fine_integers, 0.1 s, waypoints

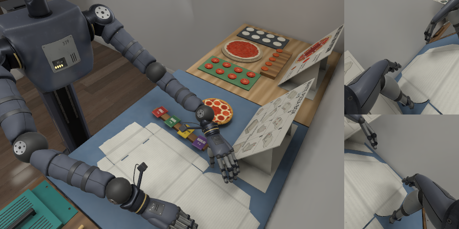R 811 -109 52, 37 16 -91, 84 35 40, 96, tips 15 -12 123, 21 106 124, 4 106 125, -13 107 122, -28 104 102. L 811 130 60, 46 -26 -85, -74 41 -53, 96, tips 15 12 123, 21 -106 124, 4 -106 125, -13 -107 122, -28 -104 102. Base. Camera 957 -334 821, -44 54 -72, 75 66 3
81089,-10940,5236,15874,23897,5067,9600,1495,-1209,12305,2110,10568,12423,396,10635,12531,-1253,10672,12161,-2813,10438,10221,81097,12986,5998,-14068,23969,-6859,9600,1504,1204,12307,2110,-10569,12422,395,-10623,12529,-1255,-10688,12155,-2814,-10439,10221,0,0,0

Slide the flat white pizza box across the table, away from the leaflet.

81406,-10902,4323,15928,23894,5055,9600,1492,-1200,12307,2112,10562,12425,393,10631,12533,-1256,10666,12164,-2815,10434,10224,81437,12862,5053,-14072,23958,-6841,9600,1504,1198,12309,2111,-10565,12424,395,-10619,12530,-1256,-10691,12154,-2814,-10437,10222,-3,0,-1
